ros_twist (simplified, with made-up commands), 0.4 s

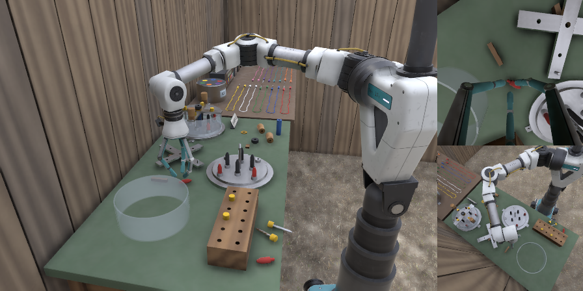R 603 -207 44, -3 0 -100, -95 -31 2, 26, tips 0 -19 199, 17 10 200, -16 10 199. Base. Camera 489 738 625, -2 -89 -45, -100 3 -2

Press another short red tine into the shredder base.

twist: {linear: {x: -0.014, y: -0.004, z: 0.004}, angular: {x: 0.09, y: -0.66, z: -0.19}}
gripper: {position: 0.026}
thumb: {thumb_x: 0.000, thumb_y: 0.000, thumb_z: 0.000}
index: {index_x: 0.000, index_y: 0.000, index_z: 0.000}
middle: {middle_x: 0.000, middle_y: 0.000, middle_z: 0.000}
cmd_vel: {linear: {x: 0.000, y: 0.000}, angular: {z: 0.000}}
